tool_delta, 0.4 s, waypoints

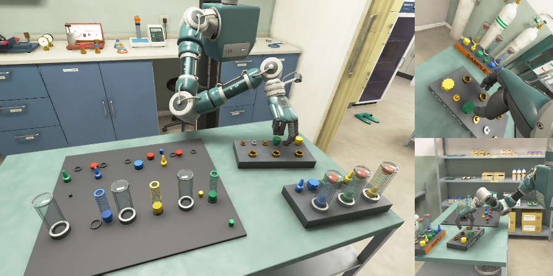R 271 409 619, 1 100 -3, 34 -4 -94, 48, tips 15 14 125, 24 77 125, 6 77 125, -10 41 66, -22 39 59. Base. Camera 501, 2 57 82, 100 -4 0

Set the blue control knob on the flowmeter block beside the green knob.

R339524482499500498498t500502499i500500500m500500500r500500500l500500500
